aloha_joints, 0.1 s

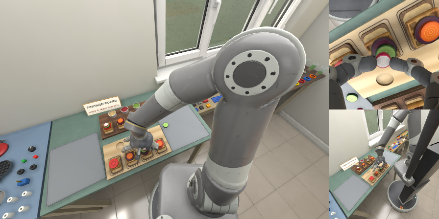R joints 3 17 60 139 -35 39 -18, 263 285 89, 0 4 -100, 8 100 4, 19, tips 0 -23 158, 30 110 167, 0 19 160, -30 116 164. Torso joints 766. Base. Camera 15 160 778, 61 2 -79, 4 -100 0
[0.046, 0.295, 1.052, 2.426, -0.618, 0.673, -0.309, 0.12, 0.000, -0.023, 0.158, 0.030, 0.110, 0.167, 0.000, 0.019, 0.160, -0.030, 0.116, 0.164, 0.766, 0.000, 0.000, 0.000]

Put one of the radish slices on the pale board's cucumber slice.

[0.027, 0.308, 1.032, 2.426, -0.636, 0.663, -0.291, 0.03, 0.000, -0.022, 0.157, 0.030, 0.110, 0.167, 0.000, 0.016, 0.159, -0.030, 0.117, 0.163, 0.766, 0.000, 0.000, 0.000]
